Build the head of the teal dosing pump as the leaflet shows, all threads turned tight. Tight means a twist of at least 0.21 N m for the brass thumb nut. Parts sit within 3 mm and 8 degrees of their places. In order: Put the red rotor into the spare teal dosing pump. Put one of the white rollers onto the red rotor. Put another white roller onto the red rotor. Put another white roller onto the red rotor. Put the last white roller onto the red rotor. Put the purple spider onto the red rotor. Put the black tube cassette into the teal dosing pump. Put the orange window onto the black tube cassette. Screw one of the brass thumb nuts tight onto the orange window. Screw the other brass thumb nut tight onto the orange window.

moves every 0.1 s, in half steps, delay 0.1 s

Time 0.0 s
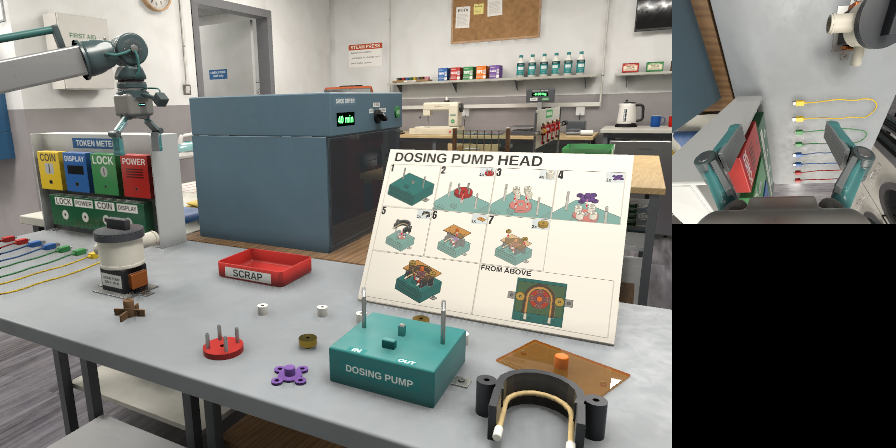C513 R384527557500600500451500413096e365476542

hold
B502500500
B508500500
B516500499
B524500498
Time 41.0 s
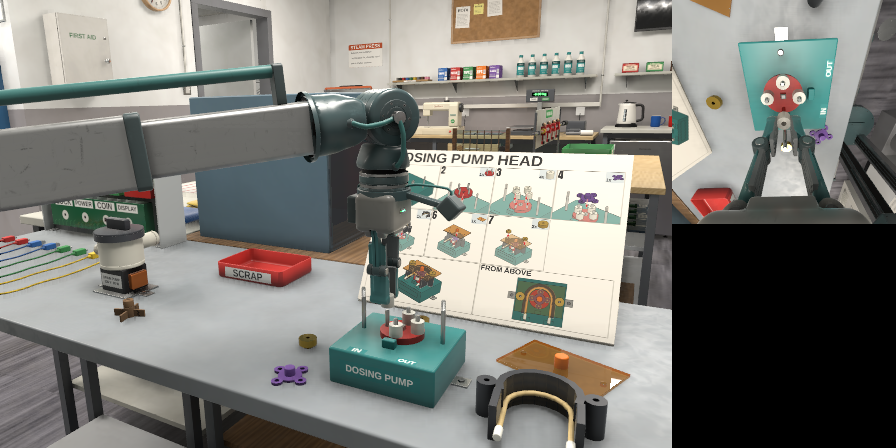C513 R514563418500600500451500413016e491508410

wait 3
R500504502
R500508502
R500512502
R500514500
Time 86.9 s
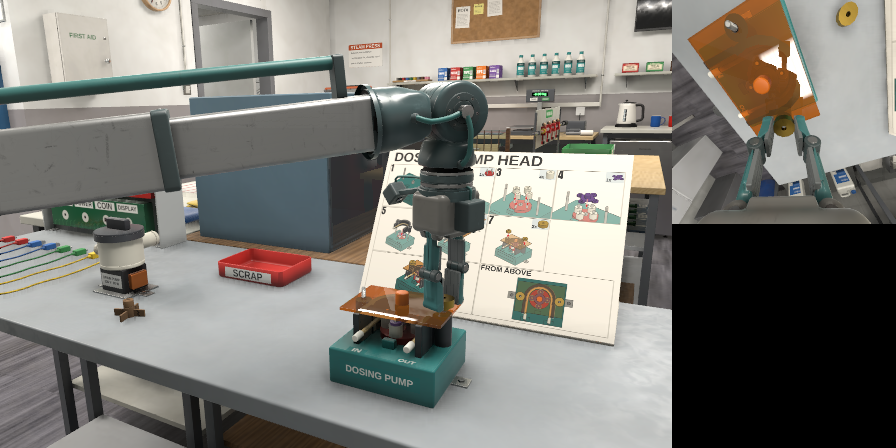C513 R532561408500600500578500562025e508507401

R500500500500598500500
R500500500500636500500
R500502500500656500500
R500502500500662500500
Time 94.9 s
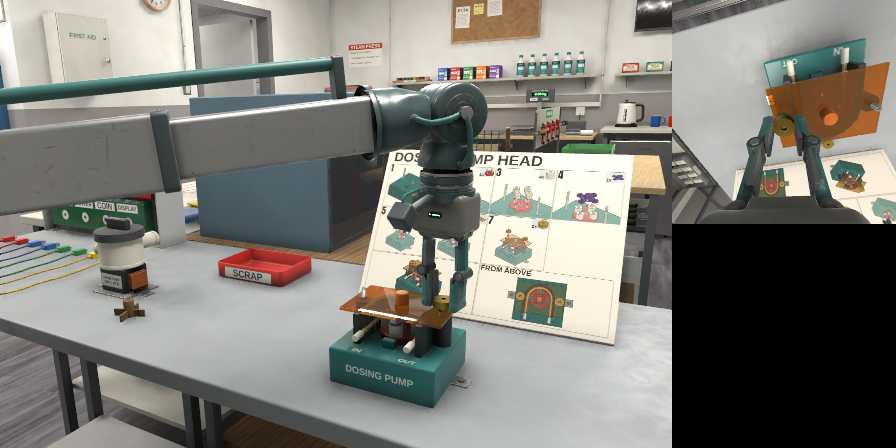C513 R532562408500600500430500572025e508507401

R500502500500530500500
hold
hold
hold
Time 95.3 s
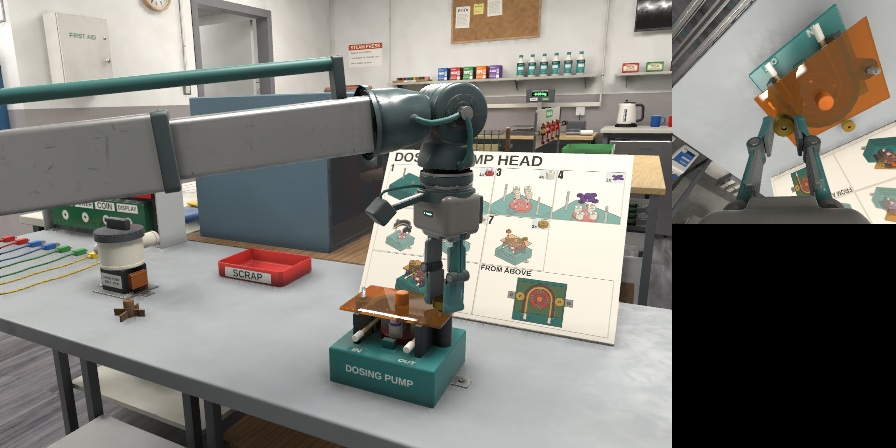C513 R532562408500600500454500589025e508507401

hold
R500502500500498500510
R500502500500498500508
hold
hold
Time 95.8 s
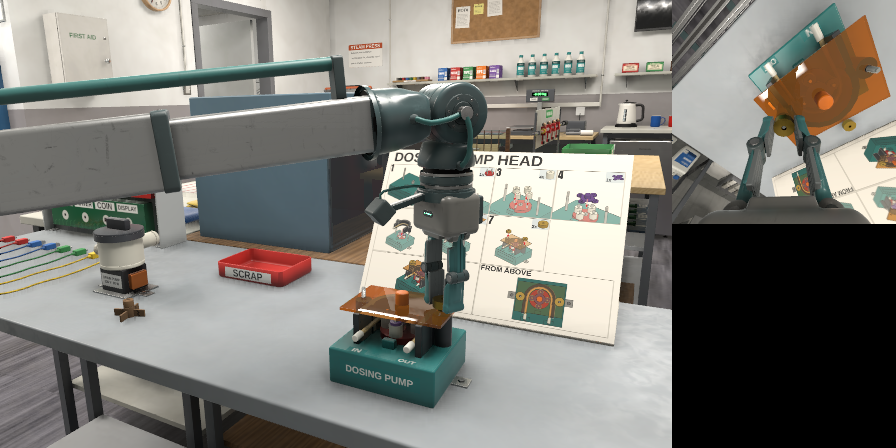C513 R532562408500600500455500589026e508507401

R500498500500492500500
R500498500500454500500
R500498500500408500500
R500500500500372500500
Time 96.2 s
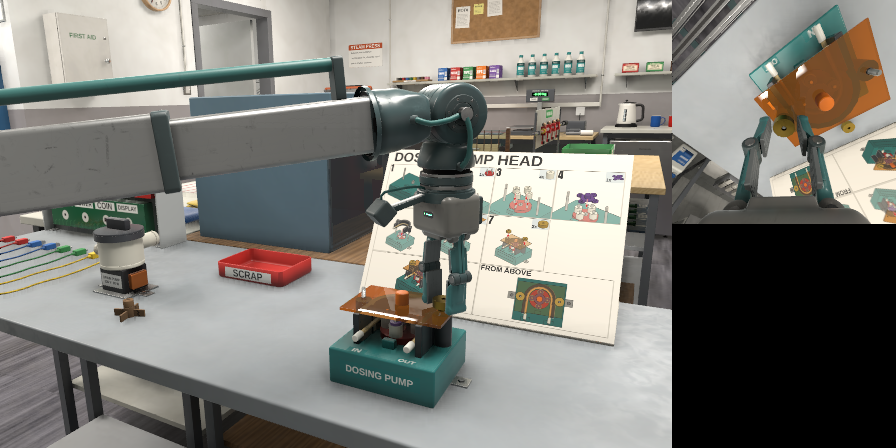C513 R532562408500600500445500583033e508507401

R500500500500354500500
R500500500500346500500
R500500500500344500500
R500500500500344500500
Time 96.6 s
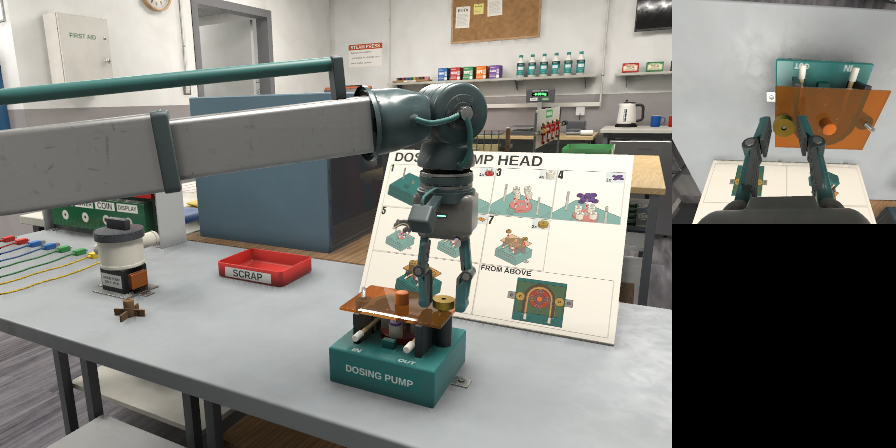C513 R532562408500600500402500522033e508507401

R500500500500344500500
R500500500500344500500
R500500500500344500500
R500500500500344500500
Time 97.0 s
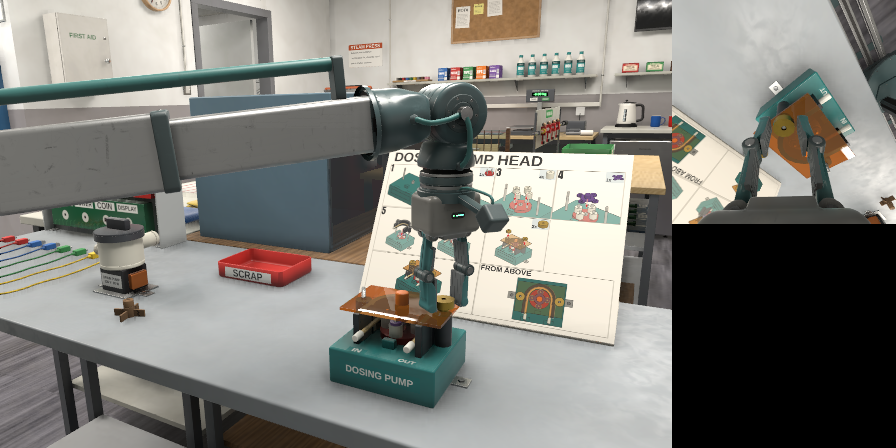C513 R532562408500600500419500442033e508507401

R500500500500344500500
R500500500500342500500
R500500500500342500500
R500500500500344500500
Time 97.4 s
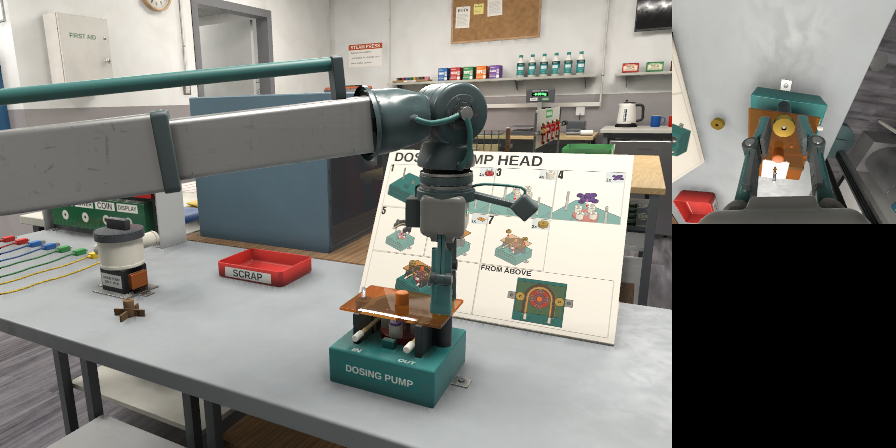C513 R532562408500600500489500401033e508507401

R500500500500344500500
R500500500500344500500
R500500500500344500500
R500500500500344500500
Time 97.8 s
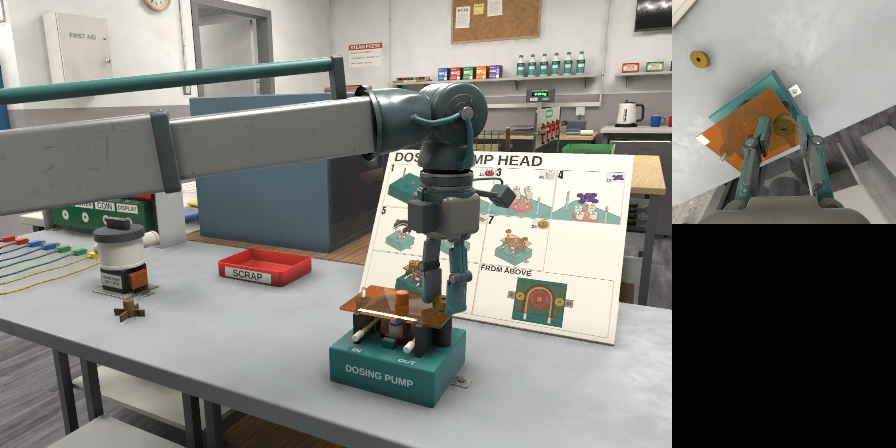C513 R532562408500600500558500419033e508507401

R500500500500344500500
R500500500500342500500
R500500500500342500500
R500500500500344498500
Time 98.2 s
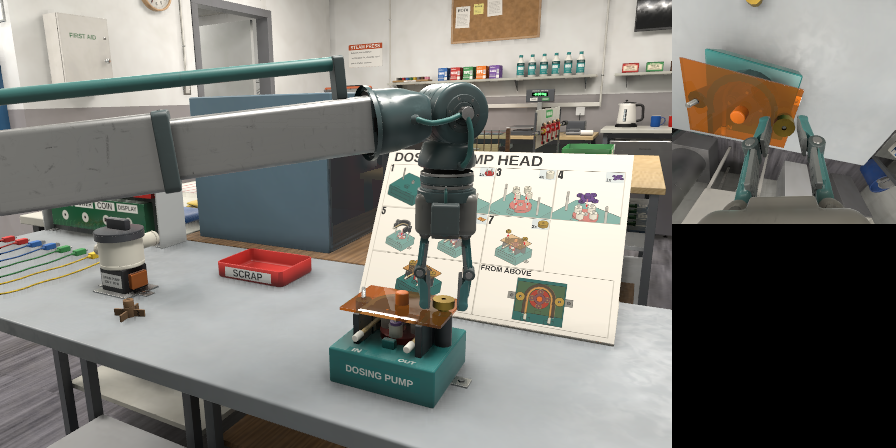C513 R532562408500600500600500500033e508507401

R500500500500344498500
R500500500500344498500
R500500500500344500500
R500500500500344500500
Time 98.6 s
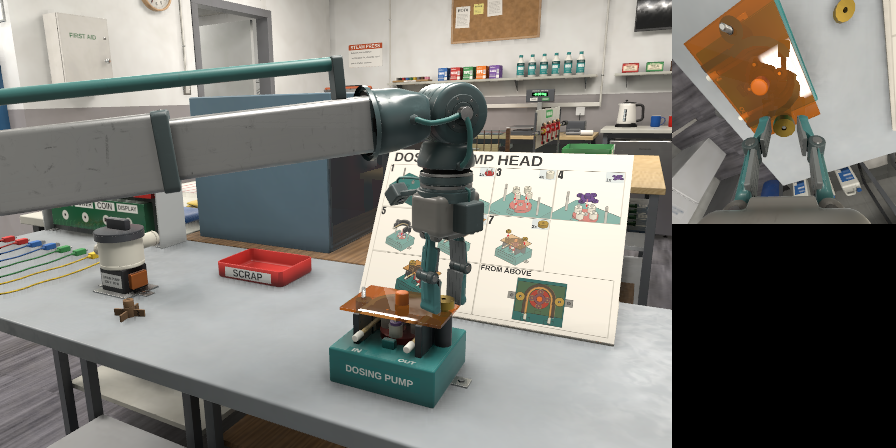C513 R532562408500600500567500574033e508507401

R500500500500350500467
R500500500500390500500
R500500500500434500500
hold
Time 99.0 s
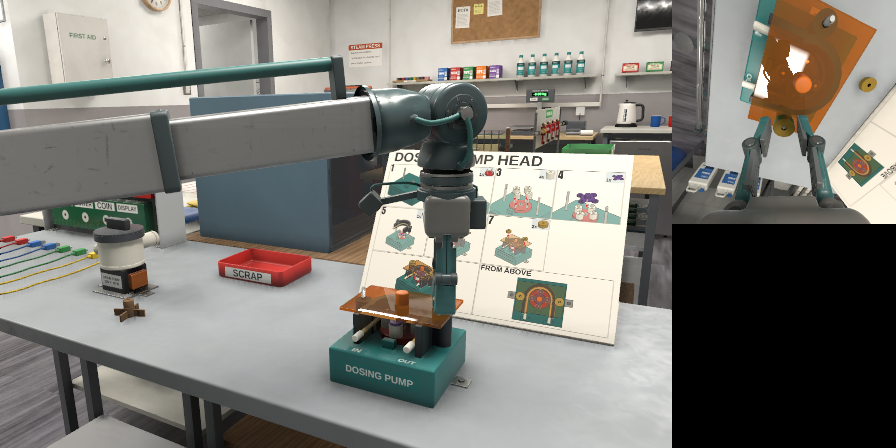C513 R532562408500600500500500600028e508507401

hold
hold
hold
hold
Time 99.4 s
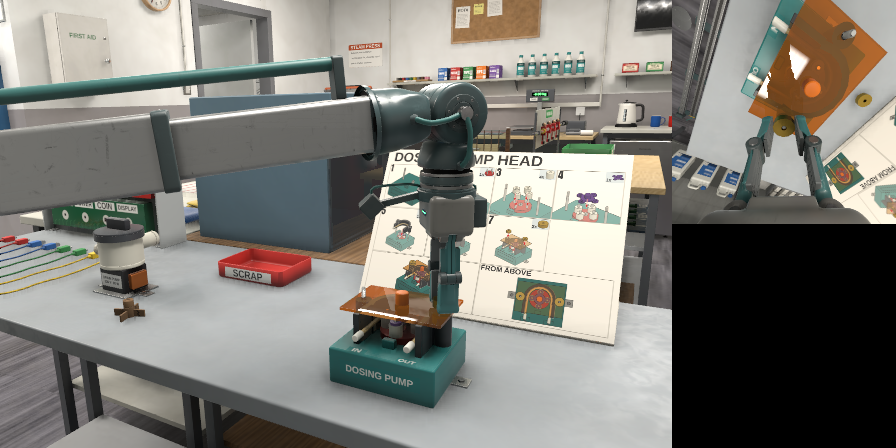C513 R532562408500600500493500600027e508507401

R500500500500550500500
R500500500500600500500
R500500500500642500500
R500500500500658500500
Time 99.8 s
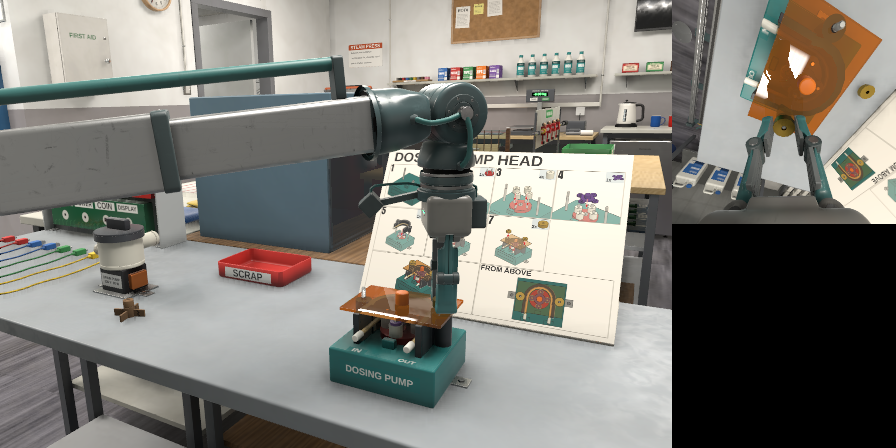C513 R532562408500600500522500598027e508507401

R500502500500664500500
R500502500500666500500
R500502500500666500500
R500502500500666500500
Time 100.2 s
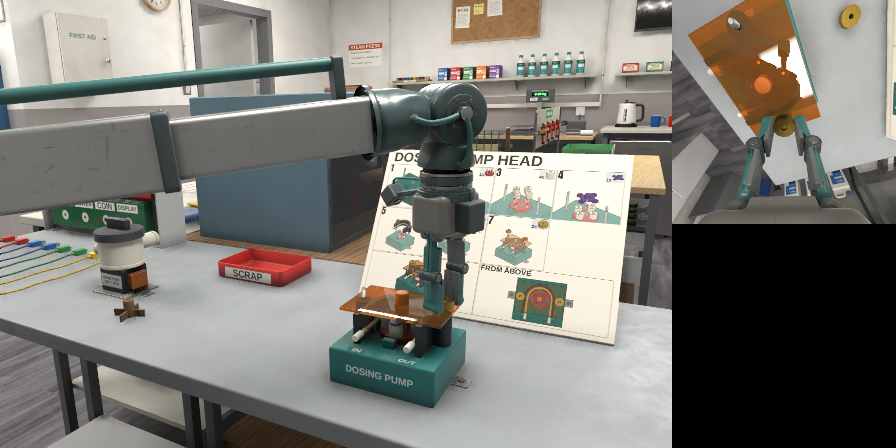C513 R532562408500600500583500556027e508507401

R500502500500666500500
R500502500500666500500
R500502500500666500500
R500502500500668500500
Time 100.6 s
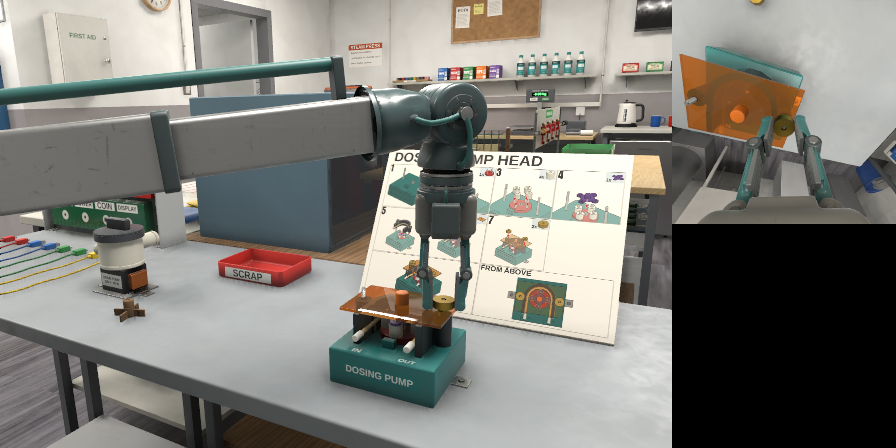C513 R532562408500600500596500471027e508507401

R500502500500668500500
R500502500500668500500
R500502500500666500500
R500502500500666500500
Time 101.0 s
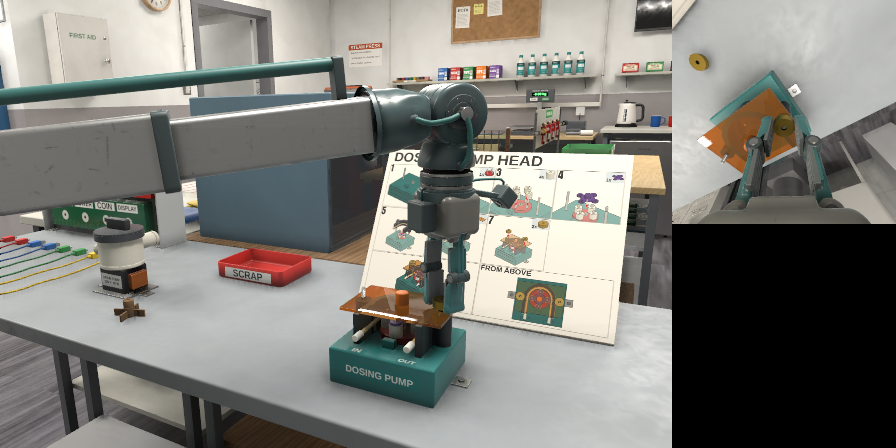C513 R532562408500600500526500403027e508507401

R500502500500666500500
R500502500500666500500
R500502500500668500500
R500502500500662500500
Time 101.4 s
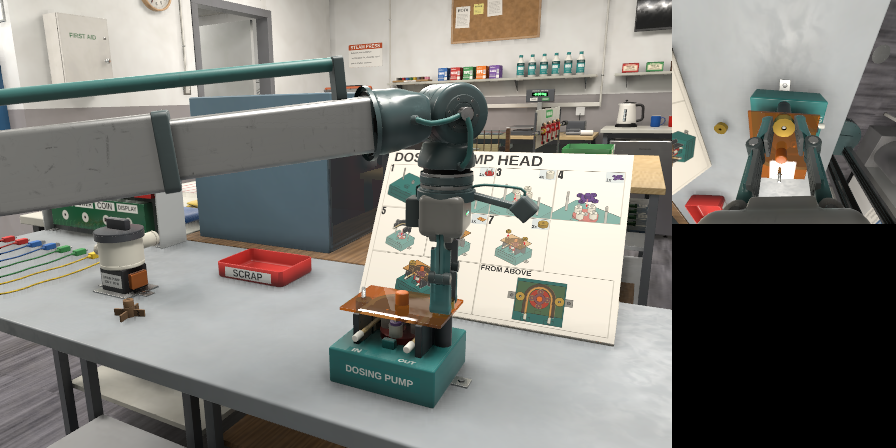C513 R532562408500600500442500419027e508507401

R500502500500640500500
R500502500500614500500
R500502500500592500500
R500502500500582500500
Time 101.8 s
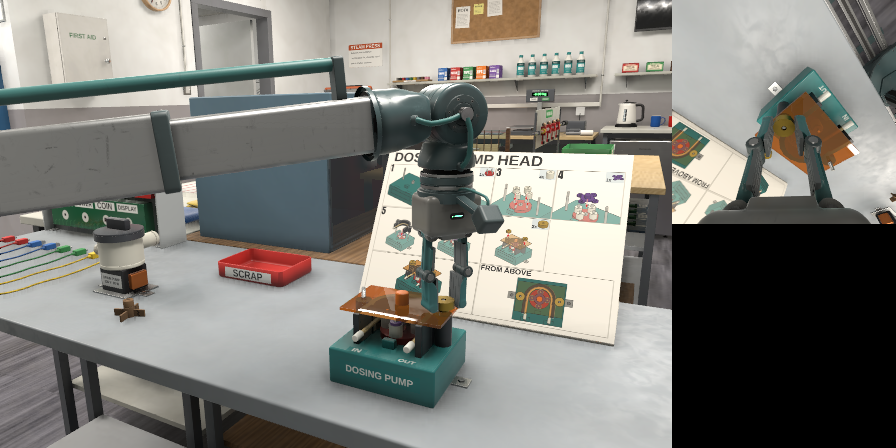C513 R532562408500600500404500473027e508507401

R500502500500576500500
R500502500500576500500
R500502500500574500500
R500502500500574500500
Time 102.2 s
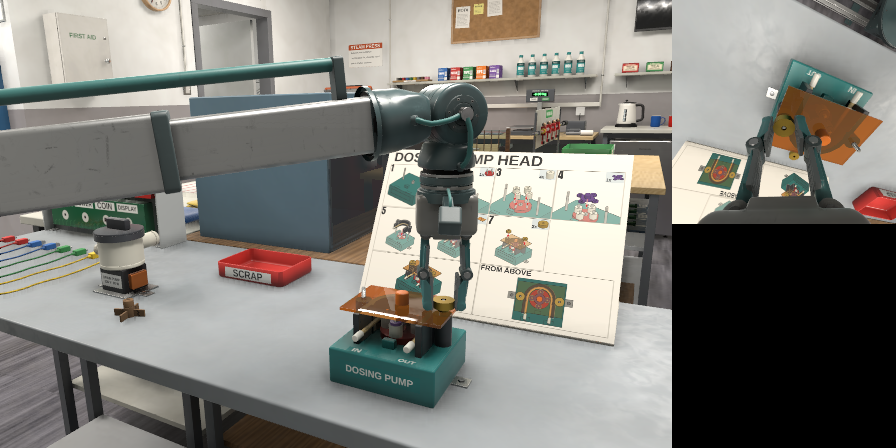C513 R532562408500600500402500521027e508507401

R500502500500576500500
R500500500500574500500
R500500500500560500500
R500500500500544500500
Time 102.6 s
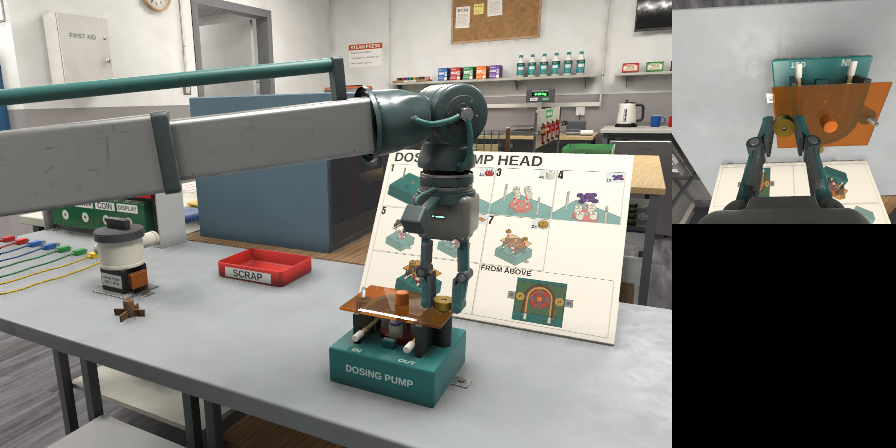C513 R532562408500600500418500557025e508507401

R500500500500534500500
R500500500500530500500
R500500500500498500500
hold
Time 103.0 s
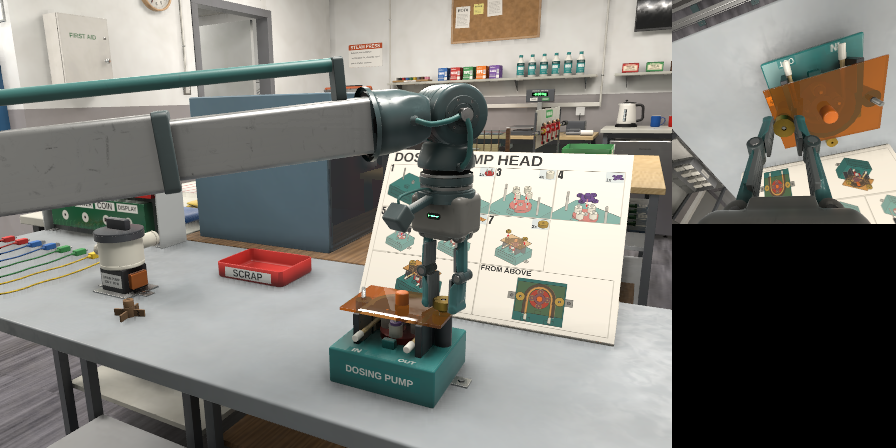C513 R532562408500600500429500571025e508507401

hold
hold
hold
R500500500500496500510
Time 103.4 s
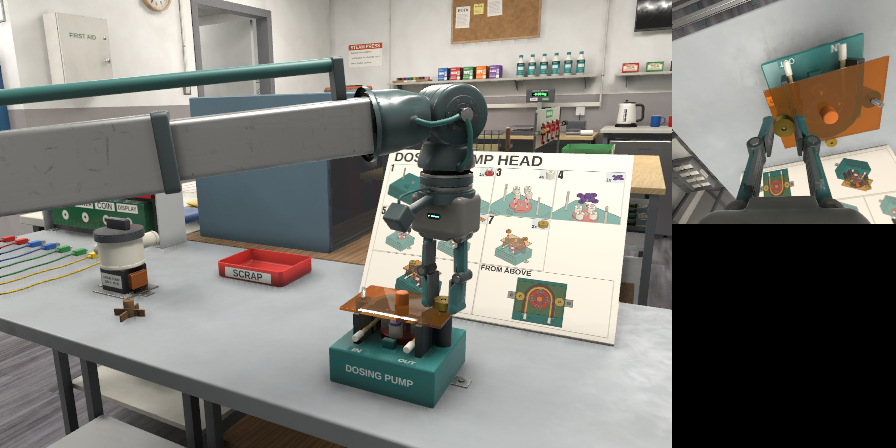C513 R532562408500600500426500568025e508507401

R500498500
R500486502500496500500
R500472506500490500500
R500460524500470500500
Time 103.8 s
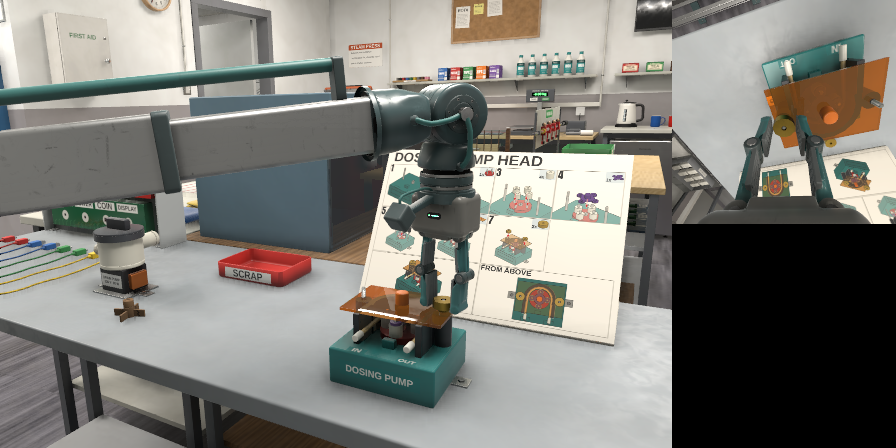C513 R532561408500600500425500567035e508506401

R498458546500442500505
R498468574500408500500
R498482594500380500500
R496500610500362500500
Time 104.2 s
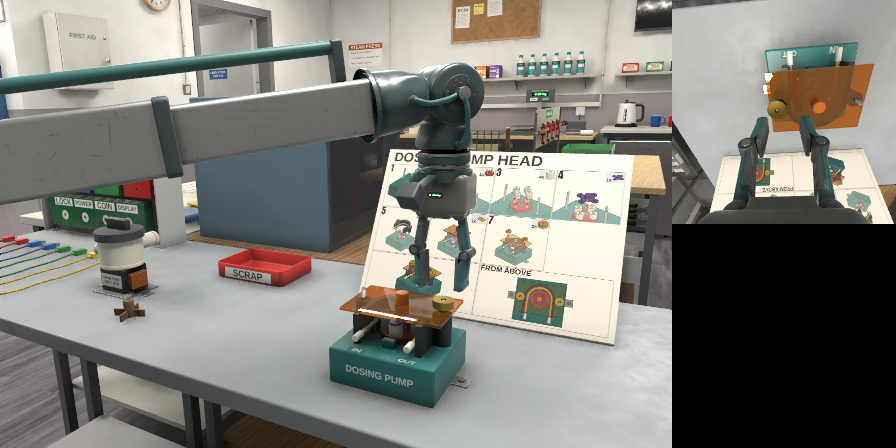C513 R532555415500600500408500539040e508501409

R496516614500354500500
R496548618500350500500
R496580616500352500500
R498608608500362500500
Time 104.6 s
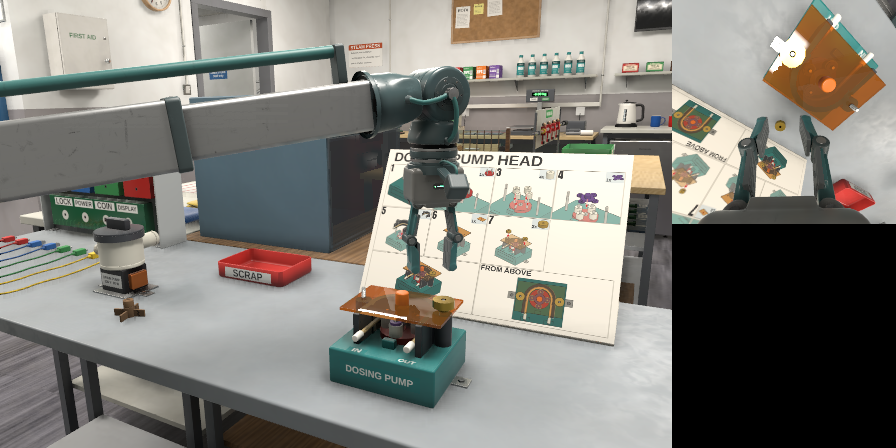C513 R532557431500600500404500473040e508503421

R496618596500380500500
R498596568500412500500
R498568542502444500500
R500538518
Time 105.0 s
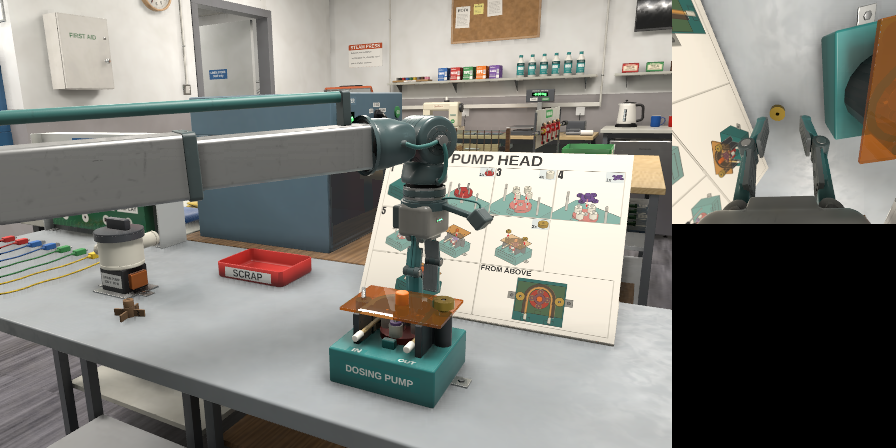C513 R531574446500600499442500419040e509518436

hold
hold
hold
hold
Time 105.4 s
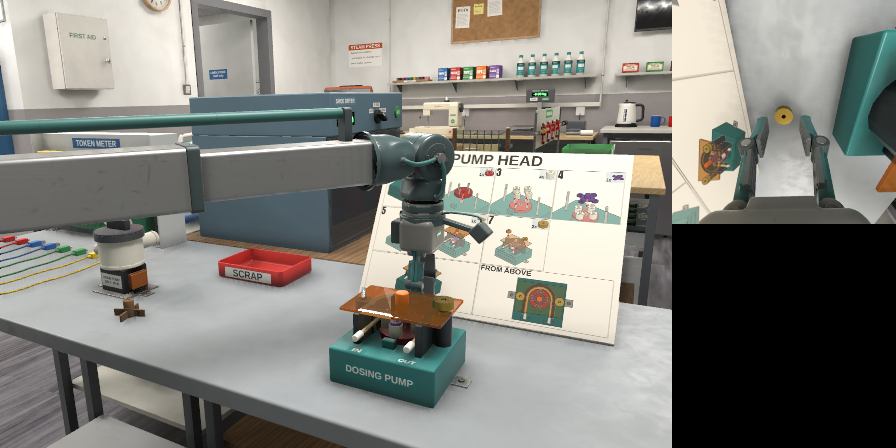C513 R531579448500600500452500412040e509522437

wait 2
R500508502
R500518502
R500532502
R498540500
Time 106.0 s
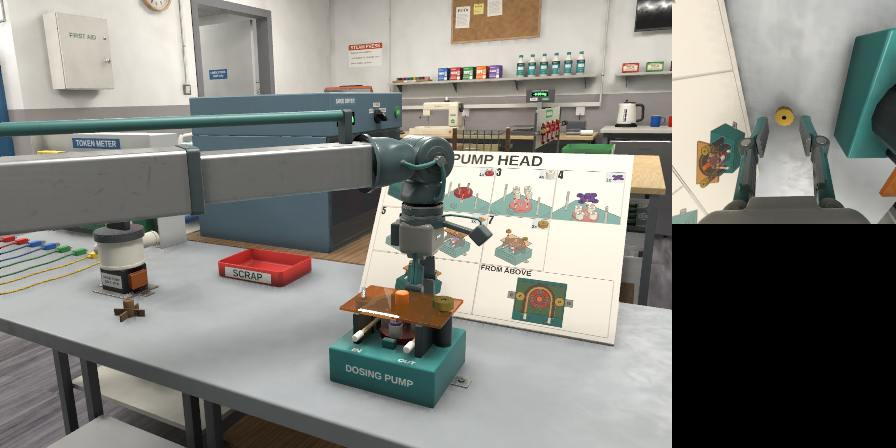C513 R531581449500600500452500412040e509524438

R498534500498500500500
R500522500
R500512500
R500508500500500500460
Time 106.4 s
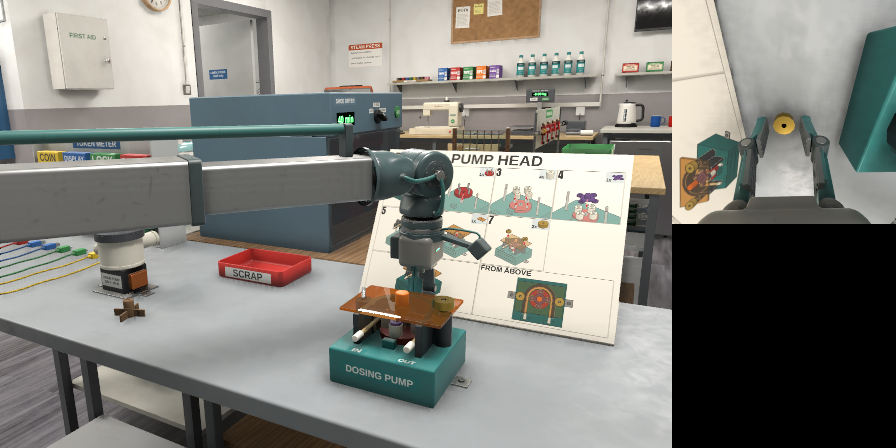C513 R531585449500600500452500412040e509527438

R500506500
R500504500
hold
hold
